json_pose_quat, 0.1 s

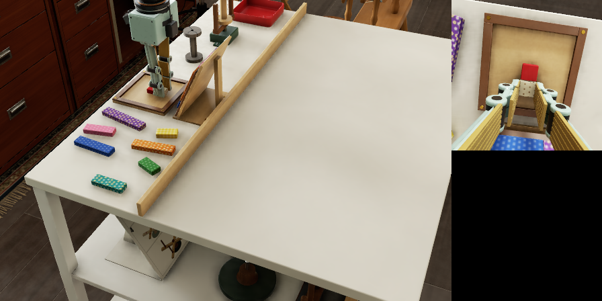R 1045 -103 837, 0 0 -100, 99 -10 0, 26. Base. Camera -192 -751 1716, 73 27 -63, 33 -94 -2
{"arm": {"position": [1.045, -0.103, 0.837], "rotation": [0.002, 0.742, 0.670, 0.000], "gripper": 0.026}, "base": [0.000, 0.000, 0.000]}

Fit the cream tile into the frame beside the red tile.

{"arm": {"position": [1.044, -0.103, 0.837], "gripper": 0.041}}
